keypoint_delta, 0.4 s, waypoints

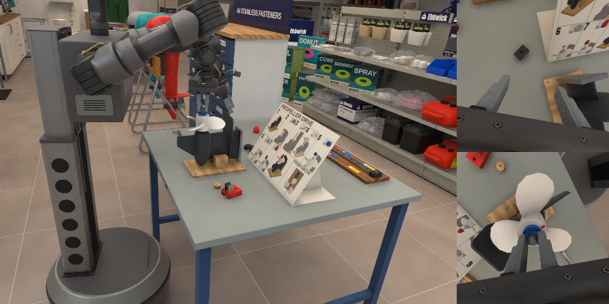R -80 406 1305, 0 100 1, -100 0 -1, 18. L 39 456 1497, 42 91 -3, -7 0 -100, 72. Base. Camera 676, 2 41 91, 100 -6 0

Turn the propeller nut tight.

R500499499516500501484500500 L487495507502500533495501469 B500500500
